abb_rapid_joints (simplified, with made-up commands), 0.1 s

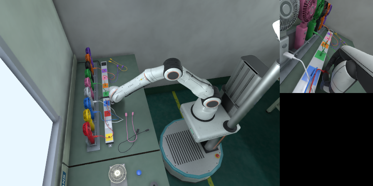R joints 17 44 87 139 -56 -43, 685 -337 30, 14 -8 -99, -13 -99 6, 1, tips 25 50 155, 26 81 157, 9 62 97, -14 58 86, -31 57 78. Torso joints 479. Base. Camera 663 539 1137, -15 -62 -77, -97 25 -1
MoveAbsJ [17.3,44.2,86.6,138.9,-56.3,-43.3], v10, fine, tool0;
g_MoveTo 0.7;
Set_thumb [24.6,49.6,154.5];
Set_index [25.6,81.2,156.9];
Set_middle [9.3,62.1,97.0];
Set_ring [-14.1,58.1,86.4];
Set_little [-30.6,56.5,78.0];
Set_torso [479.4];
Set_base [0.0,0.0,0.0];

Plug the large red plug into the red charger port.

MoveAbsJ [17.4,44.8,86.7,138.2,-55.8,-42.7], v50, fine, tool0;
g_MoveTo 0.2;
Set_thumb [24.2,51.7,153.5];
Set_index [25.5,79.3,156.0];
Set_middle [9.3,62.1,96.9];
Set_ring [-14.3,58.3,86.1];
Set_little [-30.2,56.4,78.4];
Set_base [0.2,0.0,0.0];
